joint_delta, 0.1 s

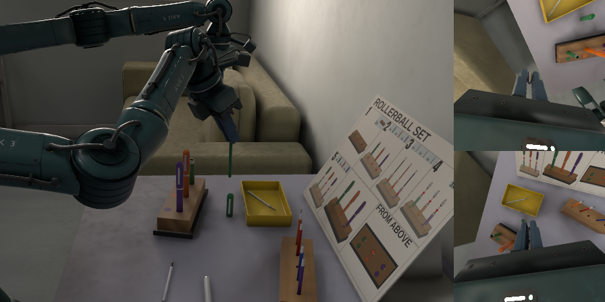R joints 76 6 -59 75 48 -91 -143, 603 21 216, 47 15 -87, 34 -94 2, 5. L joints 95 23 -81 35 -96 100 145, 634 287 221, -1 0 -100, -74 -68 1, 11. Torso joints 325. Base. Camera 353 -808 548, 26 88 -39, 96 -26 5

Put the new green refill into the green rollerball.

R518439492476500494516501 L500500500500500500500489 B500500500
